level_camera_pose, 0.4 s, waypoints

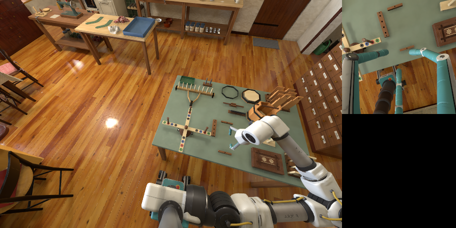R 388 768 273, 13 96 25, 46 16 -87, 60, tips 0 -36 199, 31 18 200, -31 18 200. Base. Camera 1911, -1 86 52, 100 1 0
R597692318513596525546516413060t500500500i500500500m500500500 B500500500

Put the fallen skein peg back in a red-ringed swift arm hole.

R593691319515596525547516413059 B407546501
